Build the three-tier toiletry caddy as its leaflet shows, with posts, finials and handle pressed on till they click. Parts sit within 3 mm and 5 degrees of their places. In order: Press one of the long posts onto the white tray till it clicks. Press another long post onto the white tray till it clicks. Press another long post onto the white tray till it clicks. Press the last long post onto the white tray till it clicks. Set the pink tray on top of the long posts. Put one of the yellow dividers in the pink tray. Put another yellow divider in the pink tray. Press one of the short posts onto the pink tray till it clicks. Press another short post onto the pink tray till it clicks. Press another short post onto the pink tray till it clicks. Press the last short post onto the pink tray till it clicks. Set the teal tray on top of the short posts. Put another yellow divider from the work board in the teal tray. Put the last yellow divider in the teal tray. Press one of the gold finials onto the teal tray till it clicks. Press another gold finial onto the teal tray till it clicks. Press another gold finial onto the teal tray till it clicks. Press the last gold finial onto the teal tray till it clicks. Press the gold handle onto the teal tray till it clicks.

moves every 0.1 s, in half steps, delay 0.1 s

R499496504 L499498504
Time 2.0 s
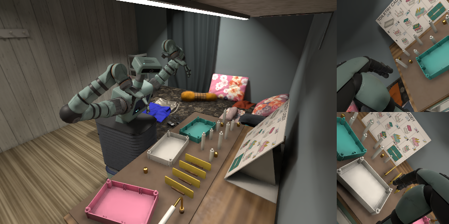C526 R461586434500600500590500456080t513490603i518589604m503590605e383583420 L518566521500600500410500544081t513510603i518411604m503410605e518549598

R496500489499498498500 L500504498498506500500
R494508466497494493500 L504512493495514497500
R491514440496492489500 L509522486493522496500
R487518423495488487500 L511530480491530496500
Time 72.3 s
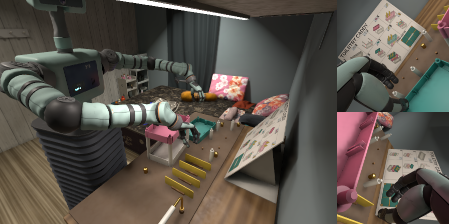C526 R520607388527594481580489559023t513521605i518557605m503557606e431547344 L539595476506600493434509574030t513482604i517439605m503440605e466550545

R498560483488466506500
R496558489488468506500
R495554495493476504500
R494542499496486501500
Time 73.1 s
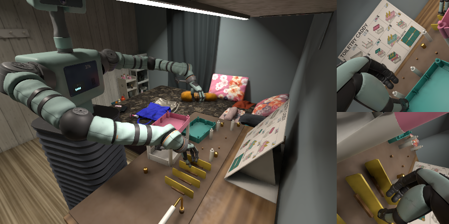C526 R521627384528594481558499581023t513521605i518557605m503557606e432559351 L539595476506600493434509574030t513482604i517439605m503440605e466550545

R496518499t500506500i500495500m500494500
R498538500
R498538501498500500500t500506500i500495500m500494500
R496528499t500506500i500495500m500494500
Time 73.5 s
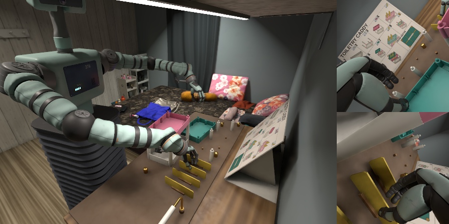C526 R521632384528594481558499581016t513525605i518554605m503553606e432562353 L539595476506600493434509574030t513482604i517439605m503440605e466550545

R496514499t500506500i500495500m500494500
Rt500506500i500495500m500494500
Rt500506500i500495500m500494500
Rt500505499i500495500m500495499
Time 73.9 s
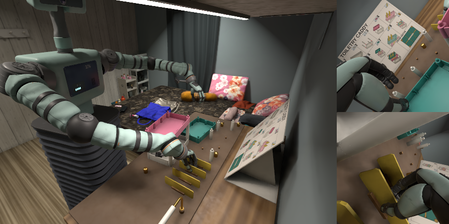C526 R521636384528594480558500581003t513532605i518548605m503546606e432565356 L539595476506600493434509574030t513482604i517439605m503440605e466550545

Rt500503499m501498499
Rt502520492i499489495m501493496
Rt505535480i498480488m501487493
Rt507543468i497473481m501483489
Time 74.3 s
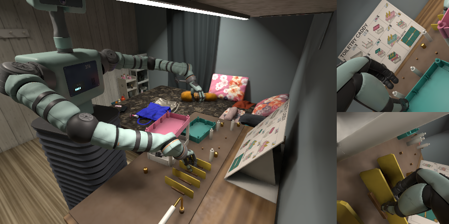C526 R521636384528594480558500581000t513533605i518544606m503545606e432565356 L539595476506600493434509574030t513482604i517439605m503440605e466550545

Ri497474482
Rt507541469m499482489
hold
hold
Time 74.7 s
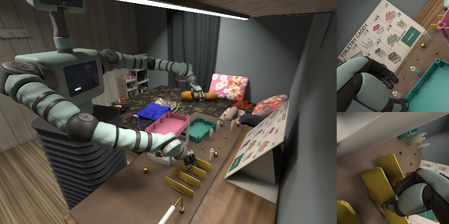C526 R521636384528594480558500581000t513536604i518544605m504545606e432565356 L539595476506600493434509574030t513482604i517439605m503440605e466550545

hold
hold
R496494501
hold
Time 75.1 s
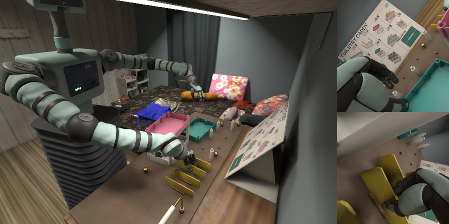C526 R521636384528594480558500581000t513536604i518544605m504545606e432565356 L539595476506600493434509574030t513482604i517439605m503440605e466550545

hold
hold
R496476499
R498452500
R501428496502498499500e503456476
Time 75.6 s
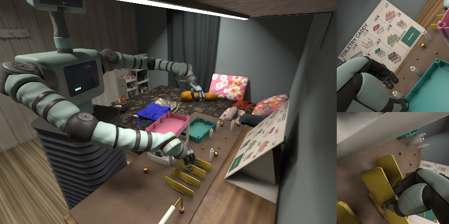C526 R521634384528594480558500582000t513536604i518544605m504545606e432564355 L539595476506600493434509574030t513482604i517439605m503440605e466550545

R508410494504496499500e503450476
R512398494504494499500
R513396497503494497500
R509392506503494497500
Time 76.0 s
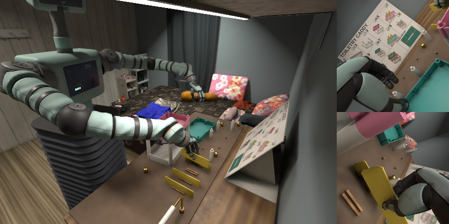C526 R523617384529594482556498583000t513536604i518545605m504544606e433553349 L539595476506600493434509574030t513482604i517439605m503440605e466550545

R497398522504494499500
R472414543505494497500e496446481
R450434558503494497500
R431454566502494499500
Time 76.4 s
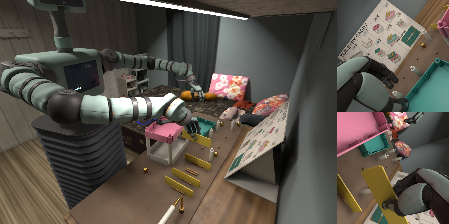C526 R523596389532594486552495585000t513536604i518545605m504544606e432541344 L539595476506600493434509574030t513482604i517439605m503440605e466550545

R422472570504492499500
R420486572505492497500
R418494569504494499500
R420502564504494499500
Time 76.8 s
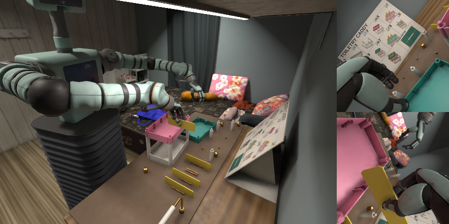C526 R507589404535593490547492588000t513536604i518545605m504544606e429533340 L539595476506600493434509574030t513482604i517439605m503440605e466550545

R427510557504494499500
R450520538t507540471m501481488
R473526518
R488516506500498500500
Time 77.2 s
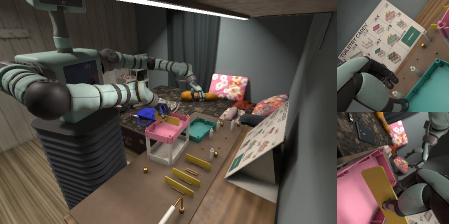C526 R493591416536593493544489589000t514536604i518545605m504544606e428536338 L539595476506600493434509574030t513482604i517439605m503440605e466550545

R496504501
hold
hold
R497496497497494503500
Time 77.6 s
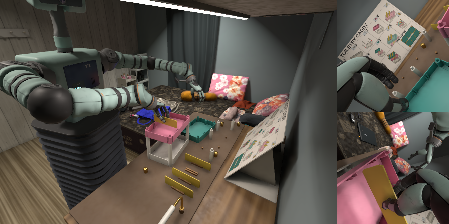C526 R492594417536593493544489589000t514536604i518545605m503544606e428538339 L539595476506600493434509574030t513482604i517439605m503440605e466550545

R499496496495490505500
R501496496493488504500
R499498498493488504500
Re506484508
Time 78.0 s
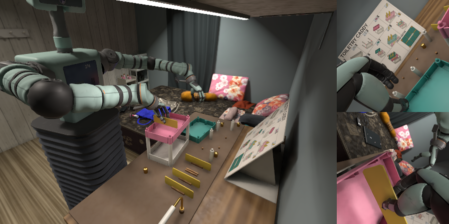C526 R492594416534594492538494592000t514536604i518545605m503544606e429534340 L539595476506600493434509574030t513482604i517439605m503440605e466550545

hold
R496496499
hold
hold
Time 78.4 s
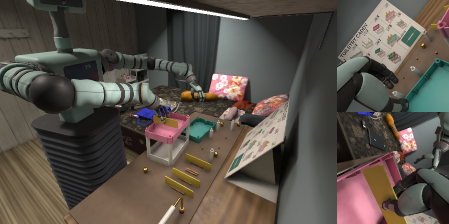C526 R492594416533594491536496593000t514536604i518545605m503544606e430532341 L539595476506600493434509574030t513482604i517439605m503440605e466550545

R496500499
R496506499498498500500
R496512499
R496514499
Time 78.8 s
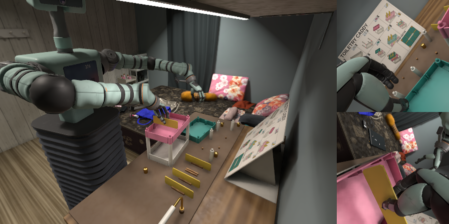C526 R492595416533594491535497594000t514536604i518545605m503544606e430532341 L539595476506600493434509574030t513482604i517439605m503440605e466550545

R496514499
R498514500t505540471i497473483
hold
R497500497
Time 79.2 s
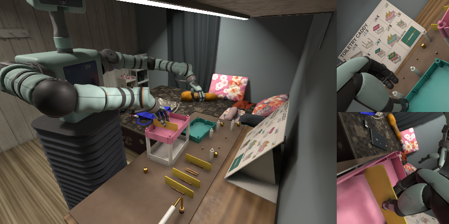C526 R492599416533594491535497594000t514536604i518545605m503544606e431535341 L539595476506600493434509574030t513482604i517439605m503440605e466550545

hold
hold
hold
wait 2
R497498497
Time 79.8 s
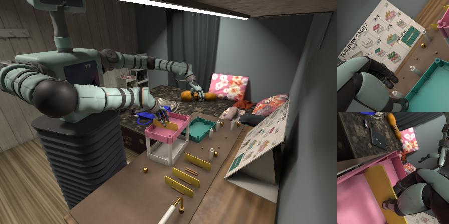C526 R492599416534594491535497594000t514536604i518545605m503544606e430535341 L539595476506600493434509574030t513482604i517439605m503440605e466550545

hold
hold
R498506500
R499516498
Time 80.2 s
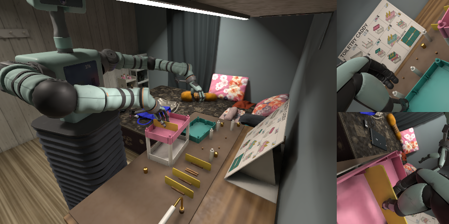C526 R492599416534594491535497594000t514536604i518545605m503544606e430535341 L539595477506600493434509574030t513482604i517439605m503440605e466550545

R497518497500498502500
R496516499
R496508499498500501500
hold
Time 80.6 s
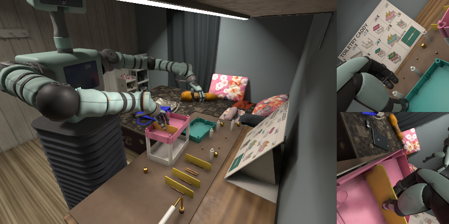C526 R492603416533594491534497594000t514536604i518545605m503544606e431538342 L539595476506600493434509574030t513482604i517439605m503440605e466550545

hold
R497500497t503532481i498478488m501486492
Rt500512496i499492497m500495498
Rt500499500i500501500m500501500
Rt500499500i500501500
Rt500499499i500501499m500502499
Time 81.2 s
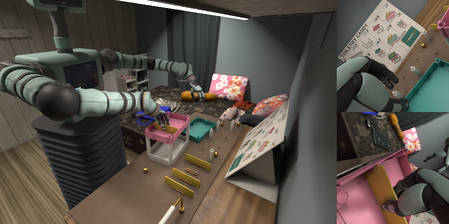C526 R492603416532594490534498594000t513534605i518547606m503545606e431538342 L539595477506600493434509574030t513482604i517439605m503440605e466550545

Rt500498499i500502499m500502499
R498498500t500494500i500505500m500506500
Rt500488500i500512500m500512499
Rt500486500i500514500m500513499
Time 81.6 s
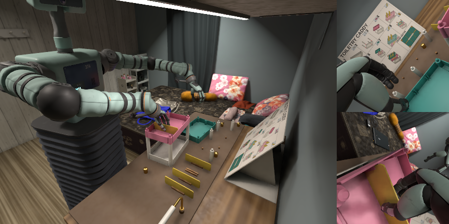C526 R492604416532594490534498594007t513530604i518551605m503550606e431538342 L539595476506600493434509574030t513482604i517439605m503440605e466550545

R496494499i500508500m500509500
R496486499t499494500
R496476499
R498456500i500499500
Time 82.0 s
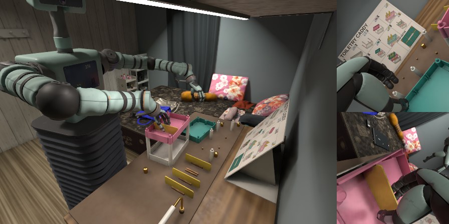C526 R492602416532594490534498594030t513518604i518561605m503561605e431537342 L539595476506600493434509574030t513482604i517439605m503440605e466550545

R498438500
R496442499
R496458499
R496476499
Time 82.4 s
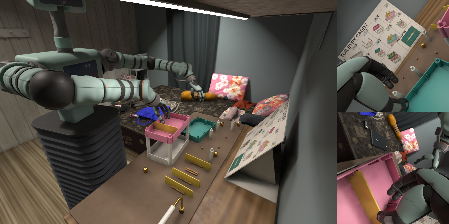C526 R492590416532594490534498594030t513518604i518560605m503561605e430529341 L539595476506600493434509574030t513482604i517439605m503440605e466550545

hold
hold
hold
B501503498
B505511493
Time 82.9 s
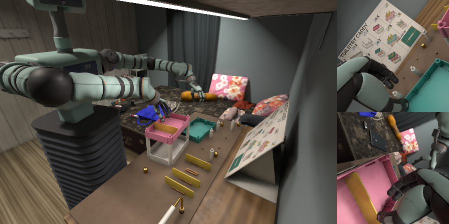C526 R492589416532594490534498594030t512518604i518560605m503561605e430528341 L539595476506600493434509574030t513482604i517439605m503440605e466550545

B510522486
R505500505500500500500 B515532478
B520542472
B524549468
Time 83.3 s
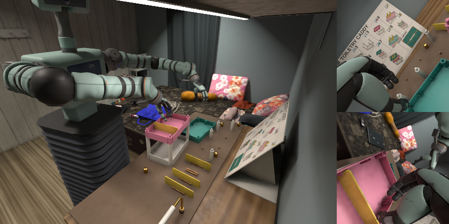C526 R497589417532594489538497592030t513518604i518560605m503561605e433528346 L545594476506600493437509577030t513482604i517439605m503440605e477550548

B526554464
B527556462
B527557462
R494496499 B526554464
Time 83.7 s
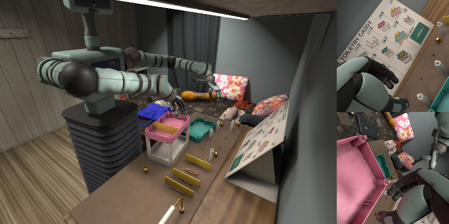C526 R513590423531594486548498588030t512518604i518560605m503561605e440528358 L567595476505600492445509583030t513482604i517439605m503440605e506550555

B523548468
B520541473
B515533478
B510522485
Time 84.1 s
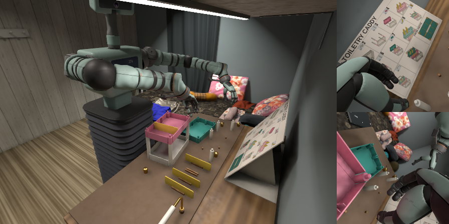C526 R527590427529594482556498583030t513518604i518560605m503561605e448528369 L587595474504600492454509588030t513482604i517439605m503440605e533550558

B505511493
hold
hold
hold
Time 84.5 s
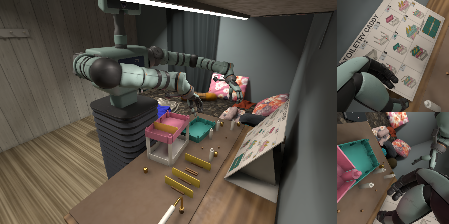C526 R531589427528594482559498581030t513518604i518560605m503561605e450528372 L592595473504600492456509590030t513482604i517439605m503440605e541550559

hold
hold
hold
hold
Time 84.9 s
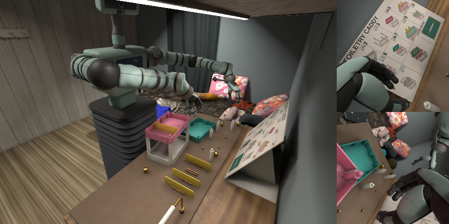C526 R531589427529594482559498581030t513518604i518560605m503561605e450528372 L592595473504600492456509590030t513482604i517439605m503440605e541550559

hold
R494496499
R496496499 L496494499
R498496501e502504499 Le502506499
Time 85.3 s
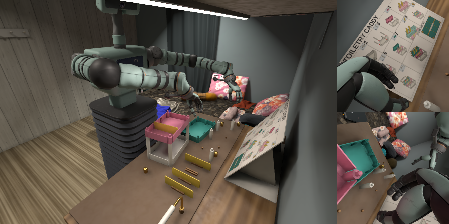C526 R531589427529594482559498581030t513518604i518560605m503561605e450528372 L592595473504600492456509590030t513482604i517439605m503440605e541550559

R498496501e503508497 Le506512499
R498496500e501512494 L498496500e508516502
Re501514494 Le508516502
Re502514492 Le508518502
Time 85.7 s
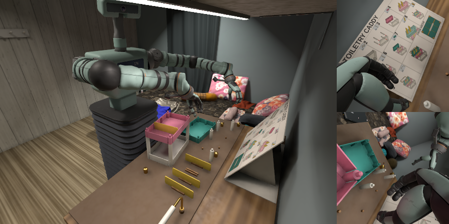C526 R531590427529594482559498581030t512518604i518560605m503561605e451529371 L592595473504600492456509590030t513482604i517439605m503440605e542552559

Re504516493 Le508518502
R496496501e503516495 Le508518500
Re503514495 L498494501e506516499
R498498501 L496498501e504514499
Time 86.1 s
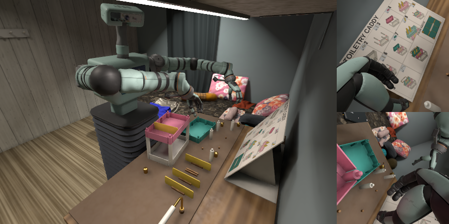C526 R531589427529594482559498581030t512518604i518560605m503561605e451533370 L592595473504600492456509589030t513482604i517439605m503440605e543556560

L496498499
hold
hold
R496500499
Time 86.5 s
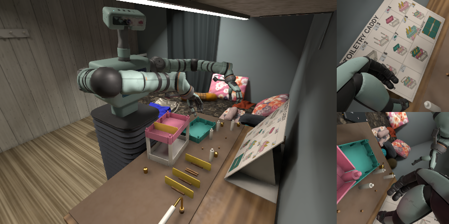C526 R531589427529594482559498581030t512518604i518560605m503561605e451534369 L592595473504600492456509589030t513482604i517439605m503440605e544557561

L498498500
hold
R497504493501500502500t500504500i500497500m500496500
R496520481504500507500t501508499i500495499m500497499
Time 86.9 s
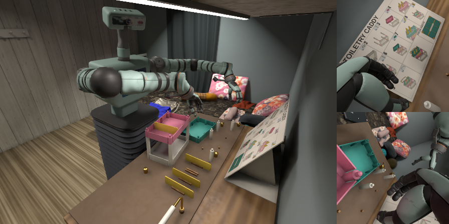C526 R531589427529594482559498581030t512518604i518560605m503561605e451534369 L592595473504600492456509590030t513482604i517439605m503440605e544557560

R496538464509500512500t500500501i500499500m500499500
R496552446514500520500t500503500i500498500m500498500
R495558433515500522500t501518494i500488497m501493498
R494558427515498522500t500503500i500499500m500499500
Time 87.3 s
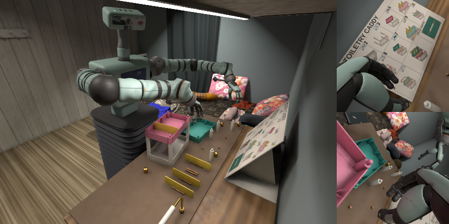C526 R530598420519597488559498581024t513521605i518558605m503558605e449540367 L592595473504600492456509590030t513482604i517439605m503440605e544557560

R495556425515498524500t500496501i500503501
R496556427515500524500
R497558434515500524500
R497564444515500522500
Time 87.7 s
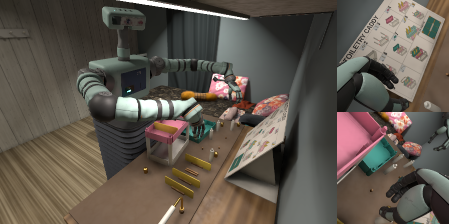C526 R529611404501600500558499581020t513524604i518556605m503557605e448553366 L592595473504600492456509590030t513482604i517439605m503440605e544557561

R497566460512500519500
R497556479507500512500
R497538493503500505500
R498516500
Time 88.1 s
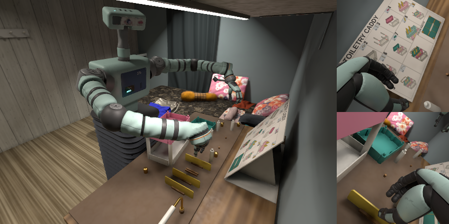C526 R529625395487599510558499582022t513522604i518557605m503557605e453564370 L592595473504600492456509590030t513482604i517439605m503440605e544557561

hold
hold
hold
hold
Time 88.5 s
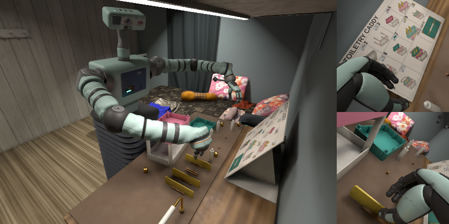C526 R529627395486599510558500582022t513522604i518557605m503557605e453566371 L592595473504600492456509590030t513482604i517439605m503440605e544557561

hold
hold
R498498501
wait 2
R498516500500500502500t500502500i500498500m500499500
